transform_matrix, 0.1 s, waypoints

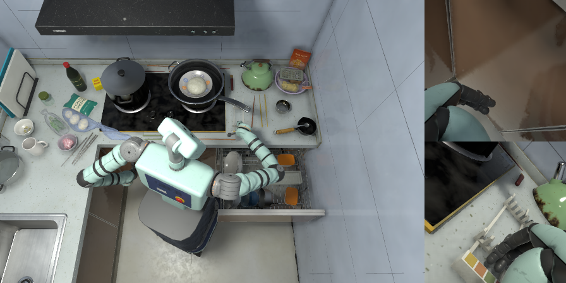R 507 -126 827, -3 -1 -100, 92 39 -3, 30, tips 13 18 104, 18 61 105, 3 61 105. L 96 347 638, 71 -46 -54, -2 -77 63, 81, tips 13 10 103, 18 -89 104, 3 -89 105. Base. Camera -290 -319 2390, 38 18 -91, 43 -90 0
right matrix: -0.389 0.921 -0.029 0.507 0.921 0.389 -0.008 -0.126 0.004 -0.030 -1.000 0.827; gripper: 0.030; thumb: 0.013 0.018 0.104; index: 0.018 0.061 0.105; middle: 0.003 0.061 0.105
left matrix: 0.705 -0.023 0.708 0.096 0.437 -0.773 -0.460 0.347 0.558 0.634 -0.535 0.638; gripper: 0.081; thumb: 0.013 0.010 0.103; index: 0.018 -0.089 0.104; middle: 0.003 -0.089 0.105
base: 0.000 0.000 0.000

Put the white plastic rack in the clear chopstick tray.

right matrix: -0.389 0.921 -0.031 0.507 0.921 0.389 -0.015 -0.126 -0.002 -0.035 -0.999 0.828; gripper: 0.023; thumb: 0.013 0.022 0.104; index: 0.018 0.056 0.105; middle: 0.003 0.056 0.105
left matrix: 0.707 -0.021 0.707 0.097 0.438 -0.772 -0.460 0.347 0.556 0.635 -0.537 0.638
base: 0.000 0.000 -0.001
